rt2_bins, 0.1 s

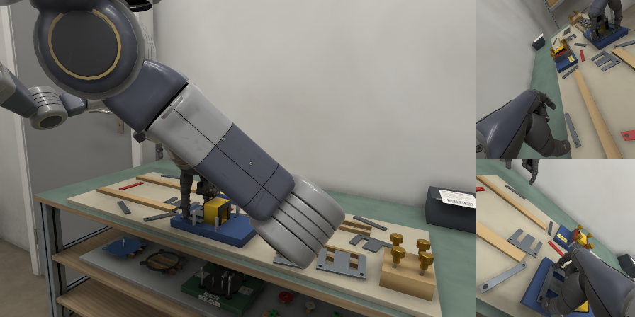R 394 -120 51, 0 1 -100, 100 -1 0, 43, tips 15 7 124, 15 85 125, 6 45 62, -10 42 56, -22 41 51. L 633 152 90, 0 0 -100, -24 97 0, 45, tips 15 -6 124, 15 -88 125, 6 -43 75, -10 -40 66, -22 -39 60. Base. Camera -162 -511 329, 86 45 -23, 47 -88 4

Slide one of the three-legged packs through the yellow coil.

0 128 128 128 128 128 128 182 128 123 129 128 133 129 128 128 130 128 128 130 128 128 128 128 128 128 128 128 128 135 128 128 128 128 128 128 128 128 128 128 128 128 128 128 128 128 128 128
